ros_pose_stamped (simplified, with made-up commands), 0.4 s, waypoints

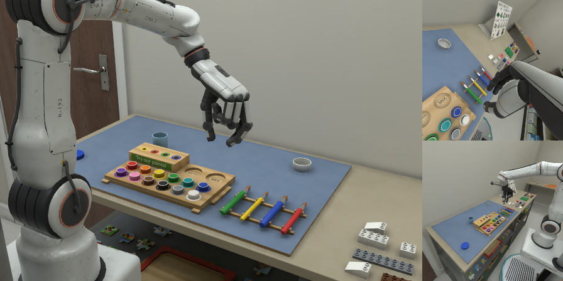R 498 -162 206, -16 5 -99, 8 -100 -6, 32, tips 22 38 177, 34 92 179, 9 92 178, -14 57 94, -31 56 84. Base. Camera -509 -580 677, 84 37 -41, 41 -91 1
pose: {position: {x: 0.4981, y: -0.1623, z: 0.2062}, orientation: {x: -0.996, y: -0.041, z: 0.080, w: 0.026}}
gripper: {position: 0.0323}
thumb: {thumb_x: 0.0218, thumb_y: 0.0384, thumb_z: 0.1771}
index: {index_x: 0.0337, index_y: 0.0918, index_z: 0.1786}
middle: {middle_x: 0.0089, middle_y: 0.0922, middle_z: 0.1780}
ring: {ring_x: -0.0142, ring_y: 0.0571, ring_z: 0.0937}
little: {little_x: -0.0305, little_y: 0.0557, little_z: 0.0842}
base: {forward: 0.0000, left: 0.0000, turn_left: 0.000}

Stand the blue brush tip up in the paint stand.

pose: {position: {x: 0.5005, y: -0.3128, z: 0.2566}, orientation: {x: -0.993, y: 0.055, z: 0.106, w: 0.009}}
gripper: {position: 0.0277}
thumb: {thumb_x: 0.0209, thumb_y: 0.0417, thumb_z: 0.1768}
index: {index_x: 0.0336, index_y: 0.0910, index_z: 0.1773}
middle: {middle_x: 0.0089, middle_y: 0.0906, middle_z: 0.1780}
ring: {ring_x: -0.0142, ring_y: 0.0571, ring_z: 0.0947}
little: {little_x: -0.0300, little_y: 0.0560, little_z: 0.0839}
base: {forward: 0.0001, left: 0.0000, turn_left: 0.000}
